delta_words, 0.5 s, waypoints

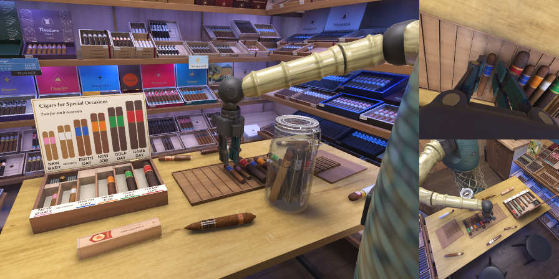R 72 376 813, 0 100 0, 91 0 41, 26. Base. Camera 1189, 0 36 93, 100 -1 0

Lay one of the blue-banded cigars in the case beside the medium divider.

R left 2 down 29 tipaway 3 cw 1 tipright 6 B500500500
